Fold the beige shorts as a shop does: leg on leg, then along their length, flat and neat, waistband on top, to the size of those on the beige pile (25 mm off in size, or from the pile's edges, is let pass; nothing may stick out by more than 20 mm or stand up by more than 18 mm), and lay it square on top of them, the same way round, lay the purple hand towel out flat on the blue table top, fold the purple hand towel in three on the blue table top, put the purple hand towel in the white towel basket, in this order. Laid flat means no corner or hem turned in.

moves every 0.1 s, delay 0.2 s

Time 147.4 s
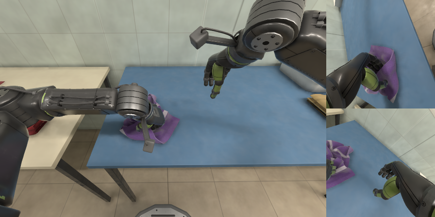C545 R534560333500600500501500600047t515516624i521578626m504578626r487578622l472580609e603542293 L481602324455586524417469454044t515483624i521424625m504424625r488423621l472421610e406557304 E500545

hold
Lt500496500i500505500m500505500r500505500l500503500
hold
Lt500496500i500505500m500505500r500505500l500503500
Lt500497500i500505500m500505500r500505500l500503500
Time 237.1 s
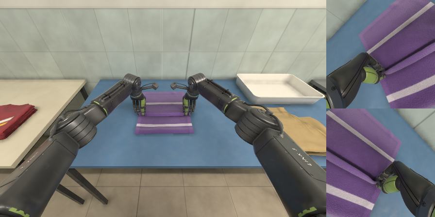C542 R529629385496594466500534594000t514537625i522551626m503553625r487547622l472549609e563572309 L469629384504594466500466406000t516461625i522447627m505448625r487453622l472451609e433576308 E500542

Rt506537481i497479490m501492496r500502500l499502501 Lt504462479i497523489m500508496r500498500l499498500
R500498499501500500500t503517492i499500499m501504499r500508500l498509502 L500498499501500500500t501484492i499503498m499495499r500492500l498491501
Rt502491499i500519501m501516500r498524501l499520501 Lt499512500i499485500m499484501r498473502l498479501
R500498499502500500500t501480500i499519500m500520501r499526500l501525500 L500497499502500500500t499522500i499479500m500480501r499472501l500477500
R500497500t501475501i499522498m500519501r501518500l501516499 Lt499526500i499480498m500481500r501481499
R500497500501500500500t500485500i500512498m500510500r502509499l501508499e498496501 L499497500501500500500t500515500m500490500l501491499
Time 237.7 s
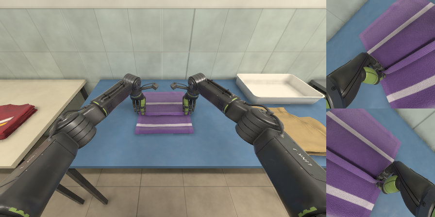C542 R529629385496594467500533594011t515536623i521561627m504563625r486562623l470563611e564572309 L469629384504594467500467406010t516464624i521439626m504437625r486436623l470436611e432576308 E500542

R500497499502500500500t500495500i500506499l501505499 L500497500502500500500t500504500i500496499l501494499
R501497500t500501500 Lt500499500
R500497499501500500500 L500498499501500500500l501498500
R499497499502500500500t500501500 L500498500501500500500
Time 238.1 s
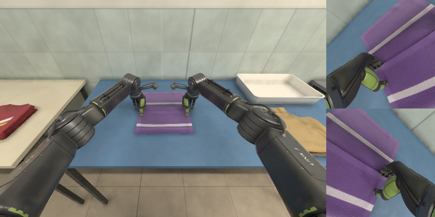C542 R529629386496595469500531595045t515516624i521577625m504577625r488576622l472577610e566572308 L469629385504595469500469405045t515484625i521423625m504423625r488424622l472422609e431577308 E500542

hold
R500499499 L500498499501500500500
hold
R500498499
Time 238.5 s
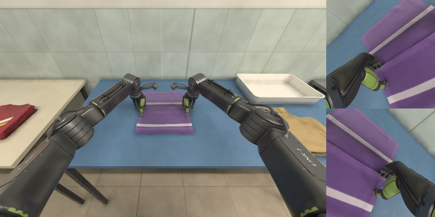C542 R529628386497596471500529596044t515517624i521577625m504577625r488576622l472579609e566572308 L469628385504595470500470405044t515483624i521424625m504423625r488424622l472421609e430577308 E500542

hold
hold
R500496500502500500500 L500496499502500500500
R500493501504500500500 L500492501504500500500
R500490502506500500500 L499489502506500501500
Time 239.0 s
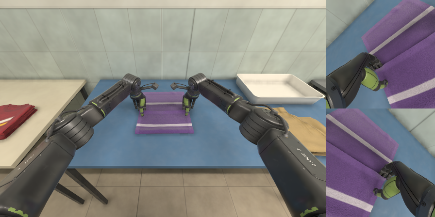C542 R529628386496596471500529596044t515517624i521577625m504577625r488576622l472579609e567572308 L469628385504596471500471404044t515483624i521424625m504423625r488424622l472421609e430577308 E500542

R500487503508500500500 L499487503508500501500e490497499
R500486503509500500500 L500487504509500500500
R500487503508500500500 L500487504509500499500
R499490502506500500500 L500490502506500500500
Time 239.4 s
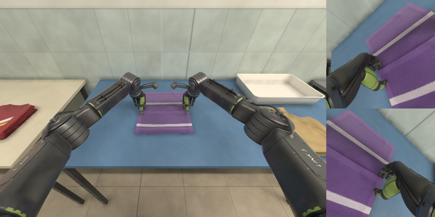C542 R529624388497598481500519598044t515517624i521577625m504577625r488576622l472579609e572571307 L469624387503598481500481402044t515483624i521424625m504423625r488424622l472421609e425576307 E500542

R500493501504500500500 L500493501504500500500
R500496500 L500495500
R500498499501500500500 L500498499501500500500
hold
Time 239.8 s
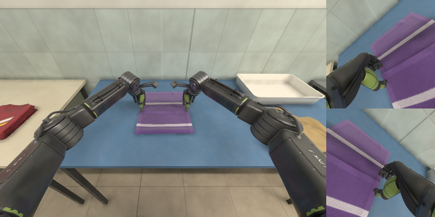C542 R529621390497599489500511599044t515517624i521577625m504577625r488576622l472579609e574571307 L469621389503599489500489401044t515483624i521424625m504423625r488424622l472421609e423576306 E500542

hold
R500499499
B506500500
B516500500
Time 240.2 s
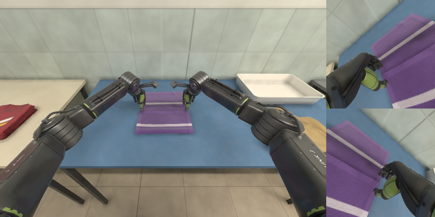C542 R529621390497599489500511599044t515517624i521577625m504577625r488576622l472579609e574571307 L469620389503599490500490401044t515483624i521424625m504423625r488424622l472421609e422576306 E500542

B527500501
B536500501
B544500501
B547500500
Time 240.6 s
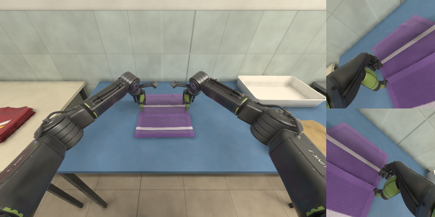C542 R529620391497599490500510599044t515517624i521577625m504577625r488576622l472579609e573571308 L469620390503599490500490401044t515483624i521424625m504423625r488424622l472421609e423577308 E500542

B547500501
B546500501
B541499501
B533499500
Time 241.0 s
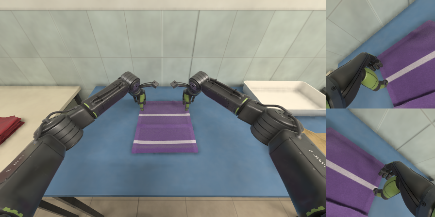C542 R529621390497599489500511599044t515517624i521577625m504577625r488576622l472579609e574571306 L469621389503599490500490401044t515483624i521424625m504423625r488424622l472421609e422576306 E500542

B524500500
B514500500
hold
hold
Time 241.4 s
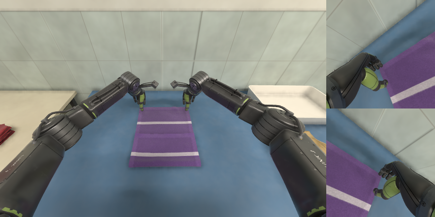C542 R529621389497599489500511599044t515517624i521577625m504577625r488576622l472579609e575571305 L469621388503599489500489401044t515483624i521424625m504423625r488424622l472421609e422576305 E500542

hold
hold
hold
hold
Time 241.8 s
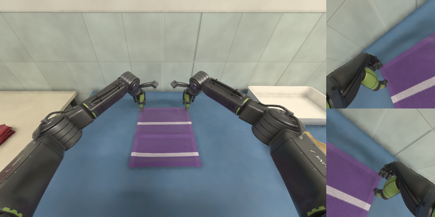C542 R529620390497599490500510599044t515517624i521577625m504577625r488576622l472579609e574571307 L469620389503599490500490401044t515483624i521424625m504423625r488424622l472421609e422576307 E500542

hold
hold
L499498498
hold
